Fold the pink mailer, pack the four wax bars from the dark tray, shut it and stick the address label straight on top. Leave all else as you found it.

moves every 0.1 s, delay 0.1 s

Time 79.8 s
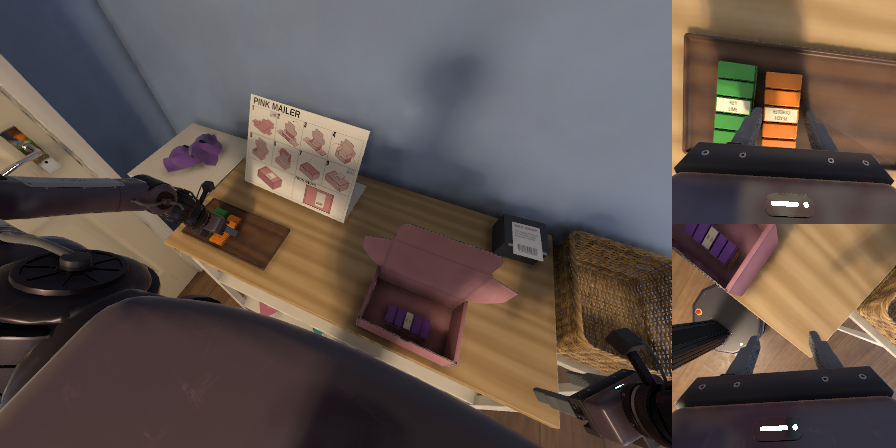C556 R598634250491597523595501532066e614550162 L413671359514594531592500460057e384551289

hold
hold
hold
hold
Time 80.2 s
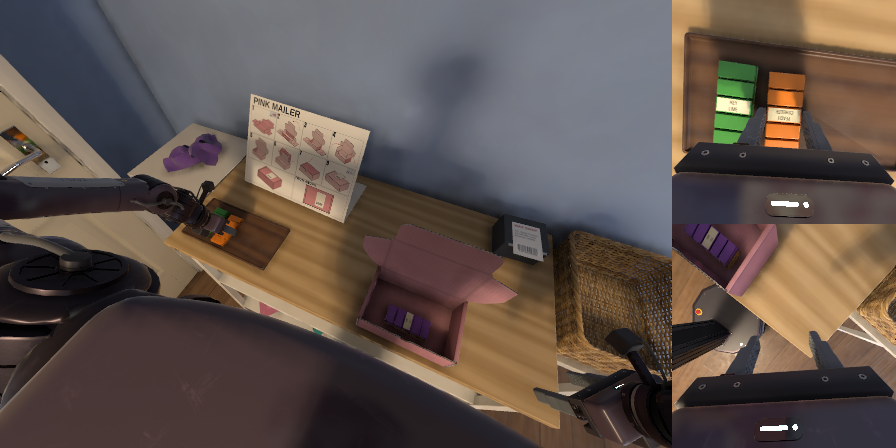C556 R598634250491597523595501532066e614550162 L413671359514594531592500460047e384551289

hold
L503482498
L508465495500501500500
L516457490500505500500
L527460484500511500500
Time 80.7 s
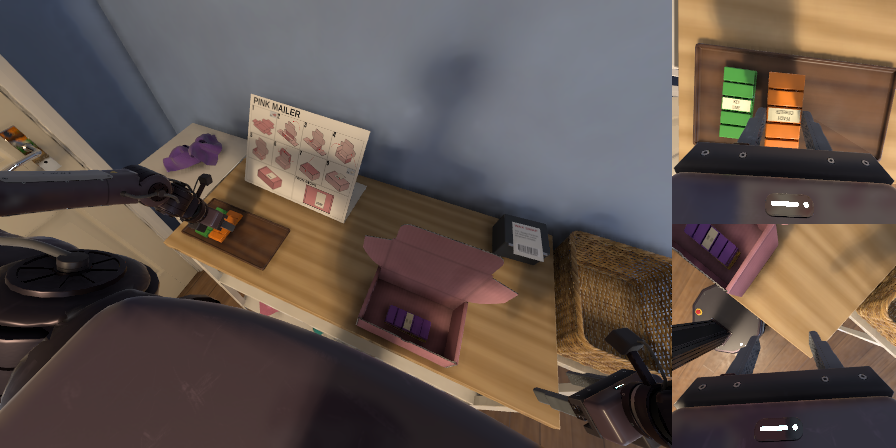C556 R598634249491597523595501532066e614550162 L416659357515594531590500457047e382545283

L540473476500519500500e495493486
L551488469500526500500
L556494466500530500500
L556496464500531500500
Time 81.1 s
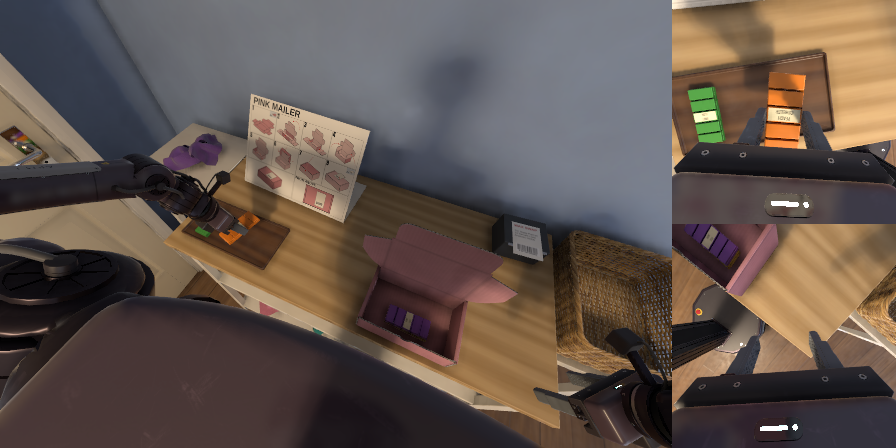C556 R598634250491597523595501532066e614550162 L437652345524594524569500428047e381543280

L556496465500531499500
L556496464499530499500
L556495464500530500500
L557495465500530500500
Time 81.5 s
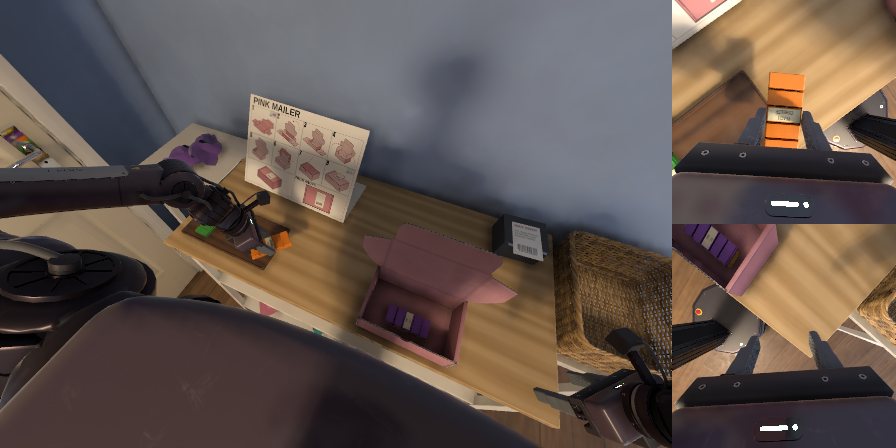C556 R598634250491597523595501532066e613550162 L462650329533594510529500404047e384548287

L557495465500530500500
L556495465500530500500
L555495466500530500500e533529540
L556495466500529500500
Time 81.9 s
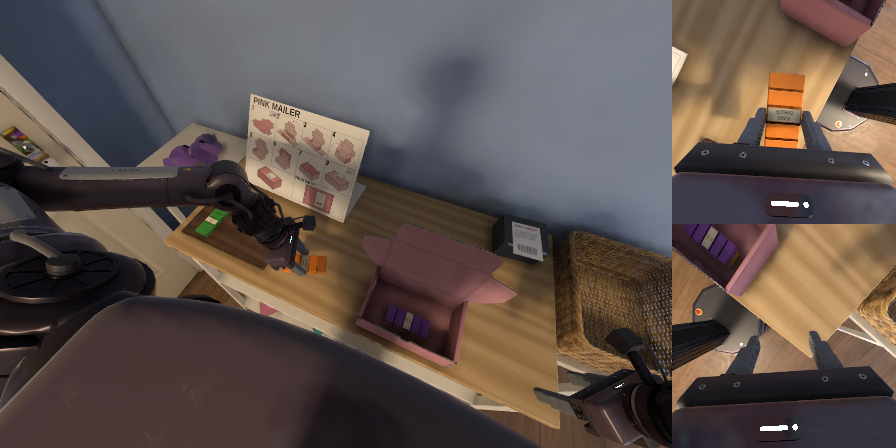C556 R598634250491597523595501532066e613550162 L487648314534594494483500402047e394561303

L557496467500524500500
L558497469499516500500
L559497472500508500500
L560497474e565520526
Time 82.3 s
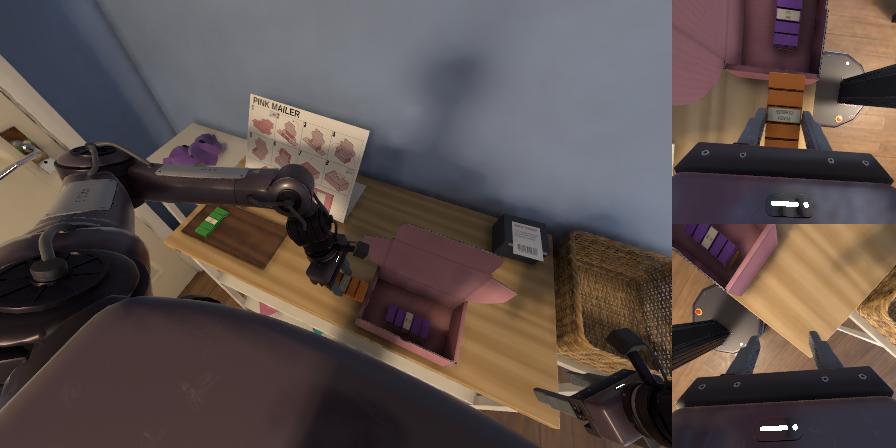C556 R598634249491597523595501532066e613550162 L512647300530594485458500409047e418573318

L560498474e568516519
L559499475e566514512
L553508476500500499500
L543519481
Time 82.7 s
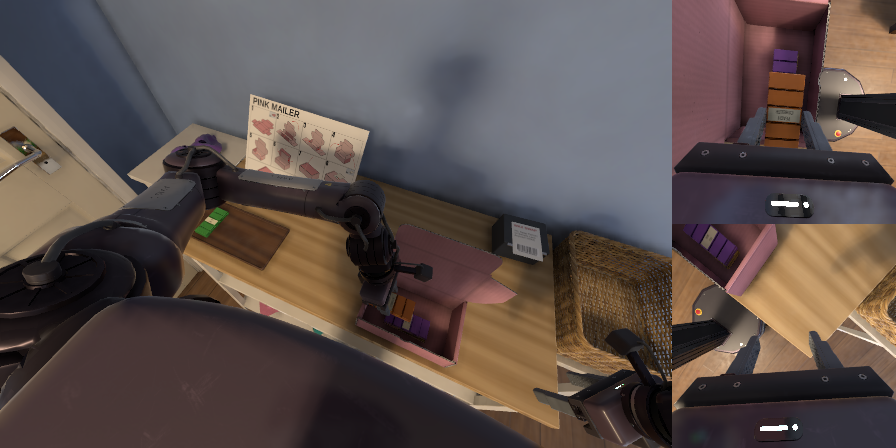C556 R598634249491597523595501532066e612550162 L538648290530594485457500410047e447580324

L527532488
L513540494
L504533498
L500520499500500499515
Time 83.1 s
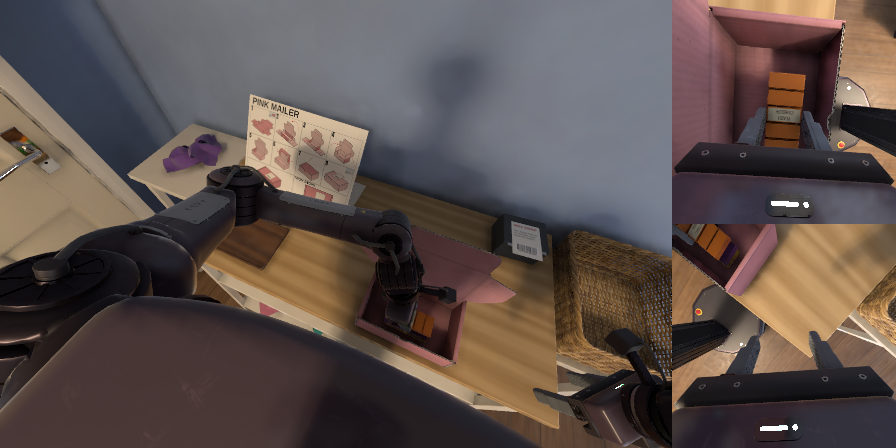C556 R598634249491597523595501532066e612550162 L546663286531594485457500410047e455588320

L498509500
L498503500
hold
hold
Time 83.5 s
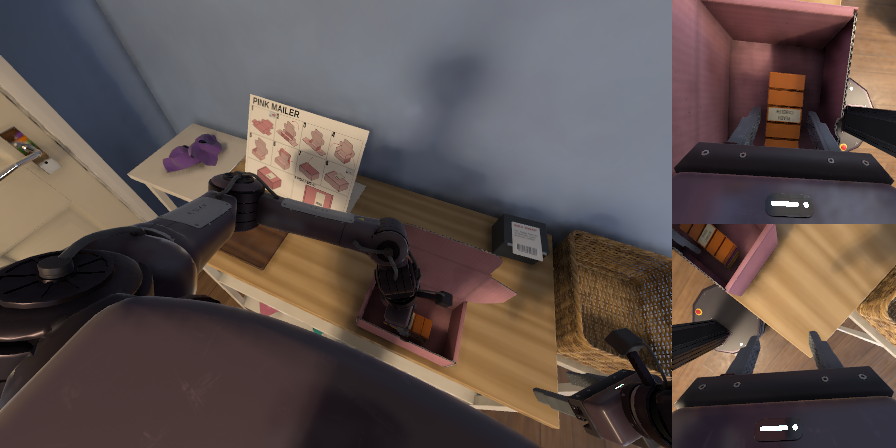C556 R598634249491597523595501532066e613550162 L546666286531594485457500410062e455589319

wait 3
L498499499
L497499500
hold
hold
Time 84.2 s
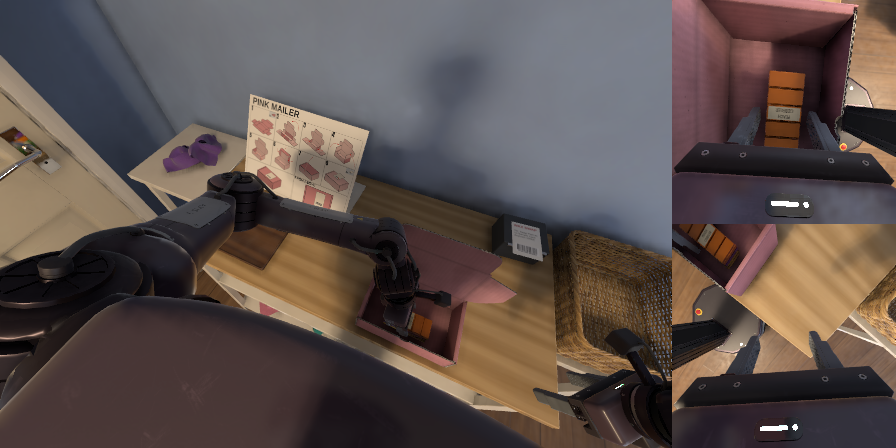C556 R598634249491597523595501532066e613550162 L546666286531594485457500410062e454589319

hold
L496483500
L491466502e495484509
L481459507
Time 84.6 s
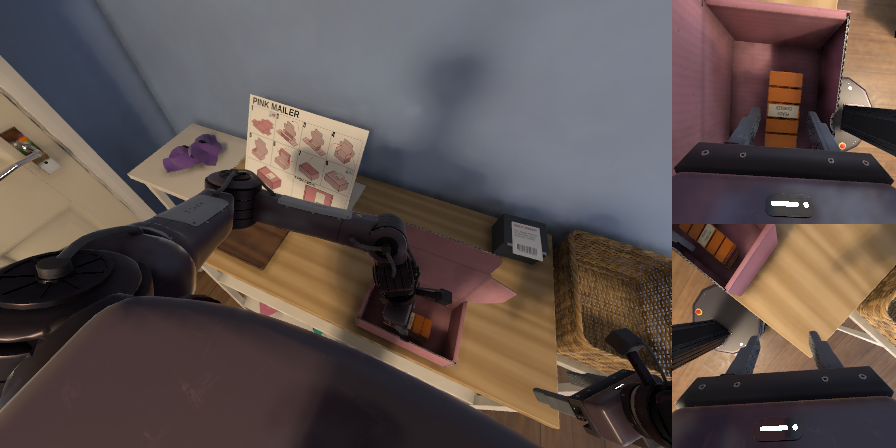C556 R598634249491597523595501532066e612550162 L544658287531594486457500410062e452586321

L470462511
L456476517
L444490522
L438498524
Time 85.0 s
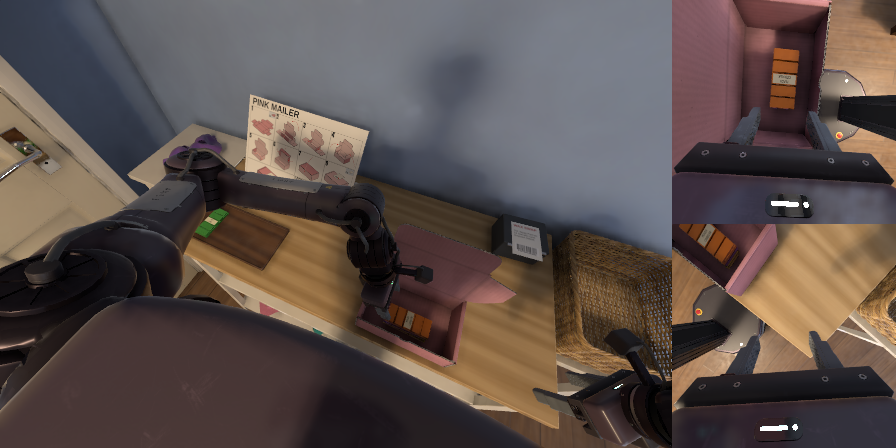C556 R598634249491597523595501532066e612550162 L526648294531594486458500409062e433578323

L438499524
L439500524500497500500
L440500526500493500500
L442501529500486500500
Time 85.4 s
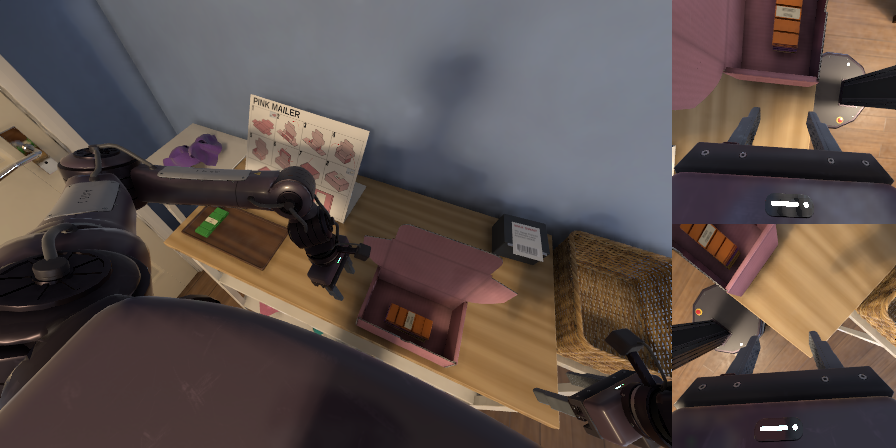C556 R598634249491597523595501532066e613550162 L500647306532594487462500407062e405568312

L443501532500479501500
L443502533500476501500
L443502534500475500500
L444502534500474500500
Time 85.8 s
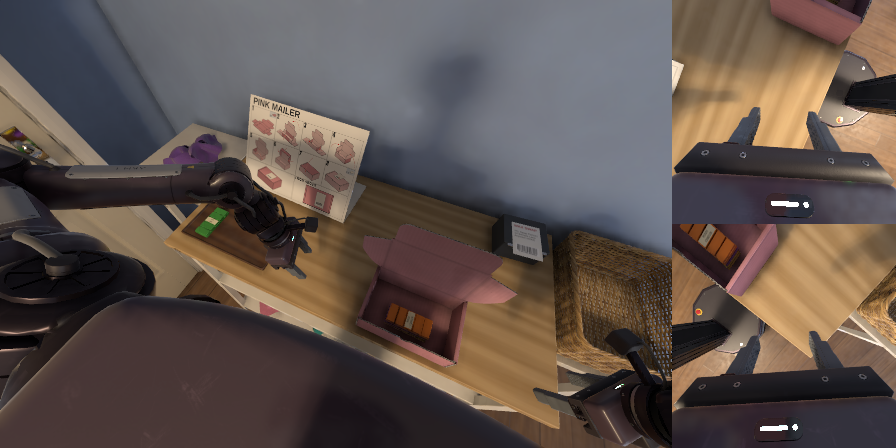C556 R598634249491597523595501532066e613550162 L475648321534594499496500400062e388555295

L444502533500474500500
L444502533500474500500
L444502534500474500500e490485478
L444502533500474500500e493489482
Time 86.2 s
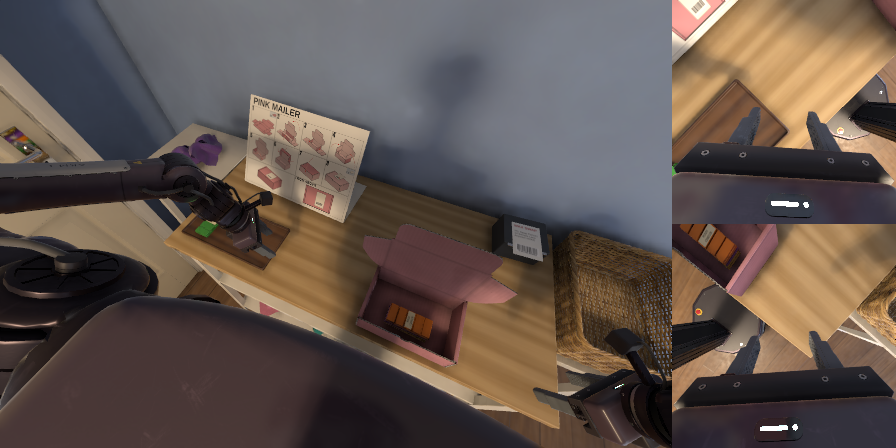C556 R598634250491597523595501532066e613550162 L451649336532594512535499406062e382545284

L444501533501474500500e495492485
L444502533500474500500
L444502533500474500500
L444501533500474501500
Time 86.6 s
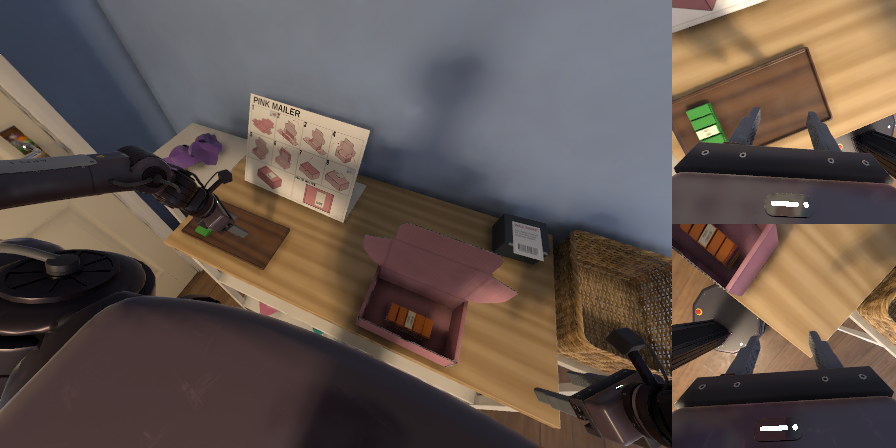C556 R598633250491597523595501532066e613550162 L426650351525594523569499428062e381542279

L445503532500475501500
L449509530501480500500
L454516525501485500500
L468518516500492501500
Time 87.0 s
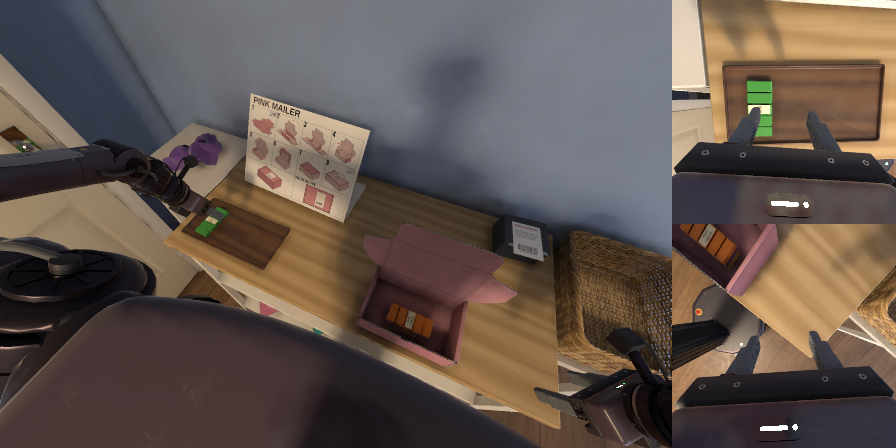C556 R598633250491597523595501532066e614550162 L403654365517594530588499453062e382545283

L482515508
L492508503
L498501500501500500500
hold
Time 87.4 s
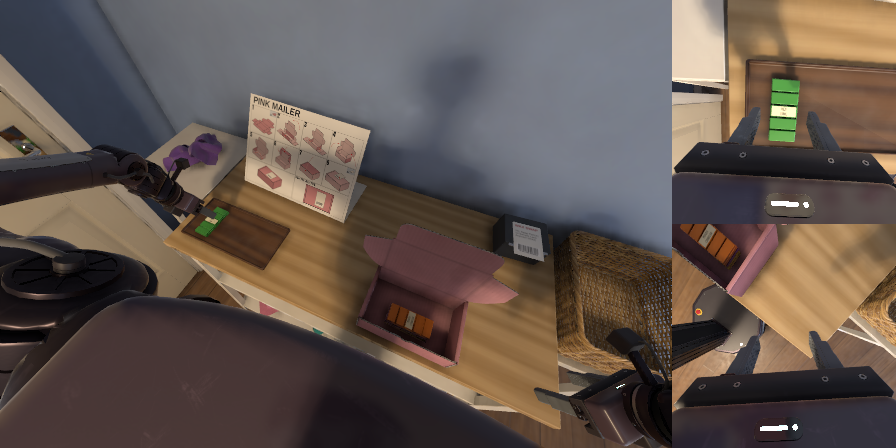C556 R598633249491597523595501532066e614550162 L398658367516594530589500454062e383547286

L501499498
L501501499
L501507499
L500514499
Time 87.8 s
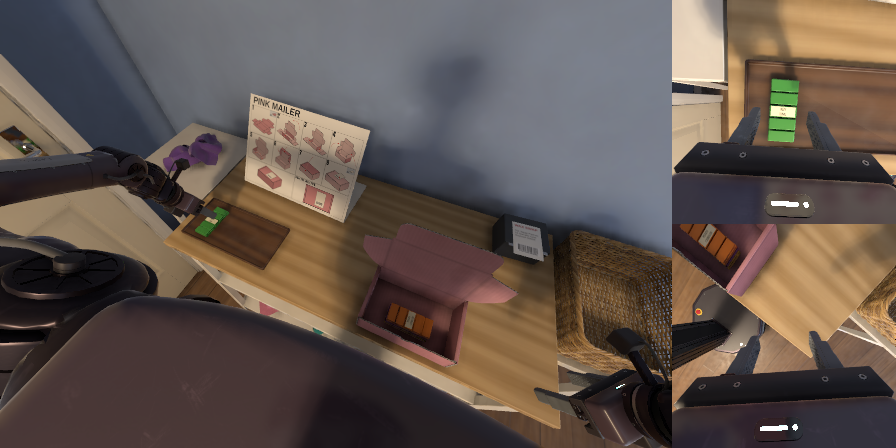C556 R598633250491597523595501532066e614550162 L398660367516594530589500454062e383548286

L500521499
L500524498
L500519499
L500512499
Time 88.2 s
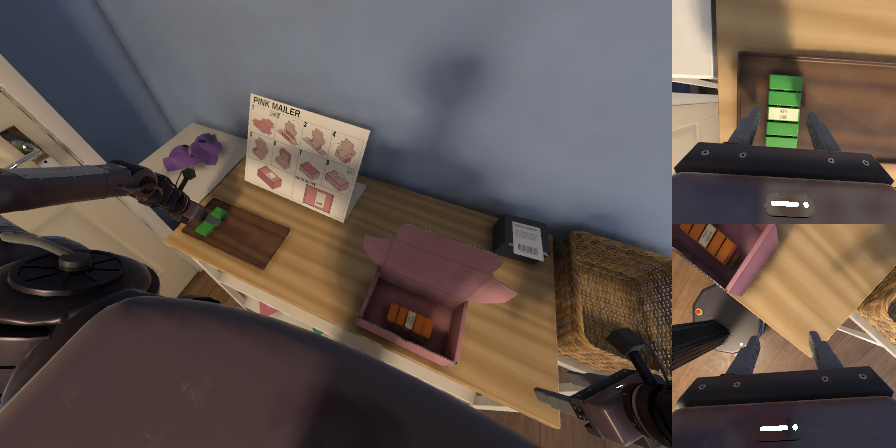C556 R598633249491597523595501532066e614550162 L398669367516594530589500454062e385552290

hold
L501501498
hold
L500499499500499500477
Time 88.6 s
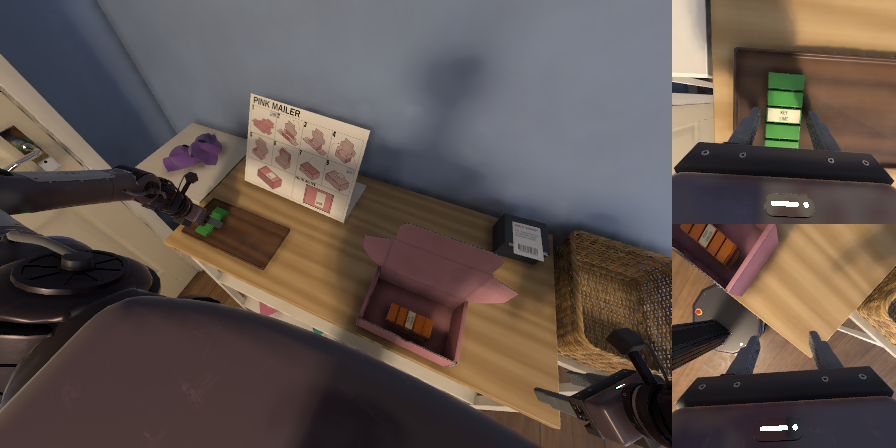C556 R598633249491597523595501532066e613550162 L398671367516594530589500454062e386553291

hold
hold
hold
hold
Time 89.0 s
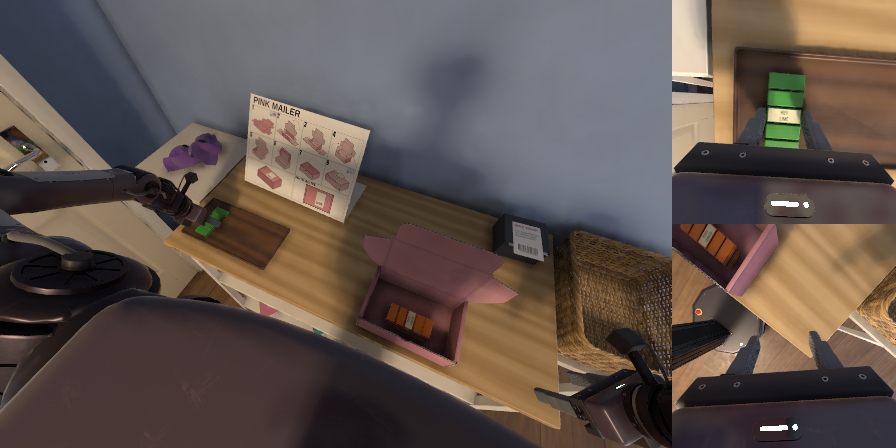C556 R598633249491597523595501532066e614550162 L398671367516594530589500455047e386553291

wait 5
L502498498
hold
hold
hold
L503482498
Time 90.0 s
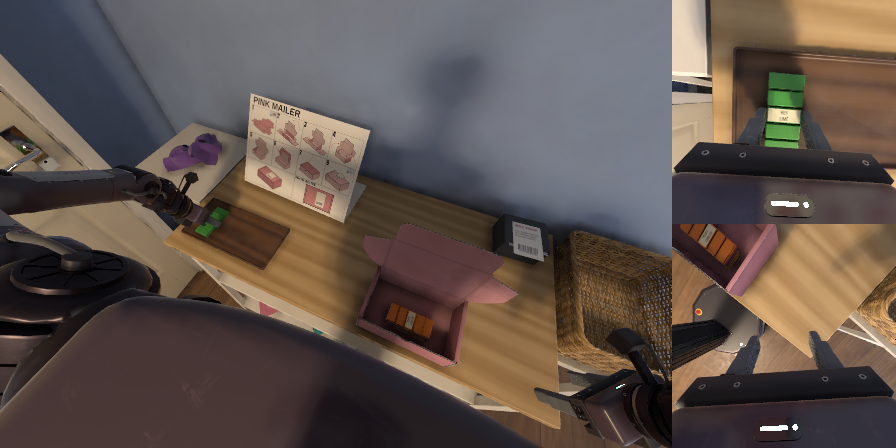C556 R598633249491597523595501532066e614550162 L399671367516594530589500455047e386553291

L508465496500501500500
L516457490500504500500
L527460483500509500500
L540473476500516500500
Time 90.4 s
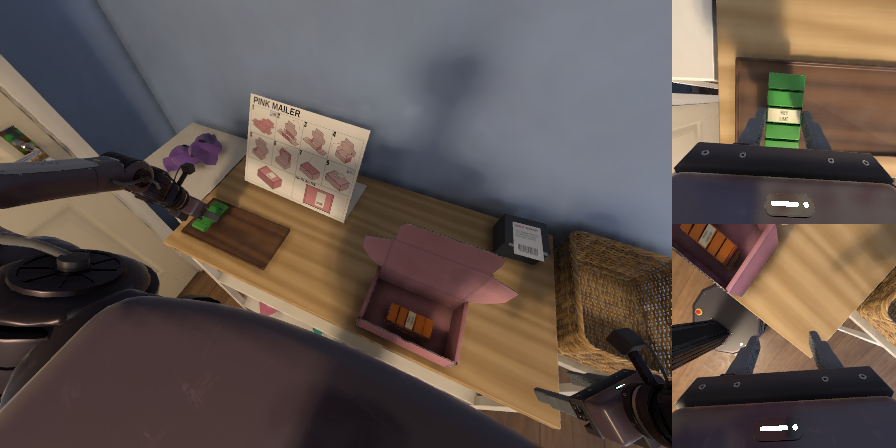C556 R598633249491597523595501532066e614550162 L404657364517594530587500452047e382544283

L551488470500522500500e497495491
L556495466500525500500e499500496
L556496466500525499500e499501498
L556496465500525499500
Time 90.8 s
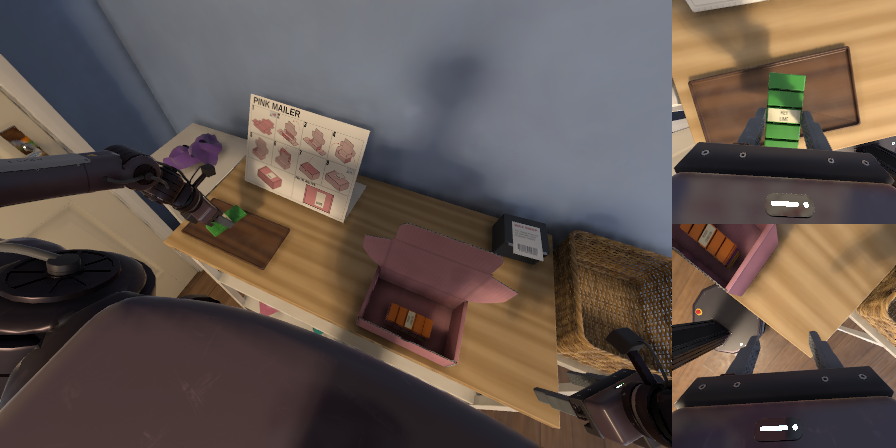C556 R598634250491597523595501532066e614550162 L426651351525594523567500425047e381543280

L556496464500525500500
L556496464500525500500
L556496466500525500500
L556496466499525500500
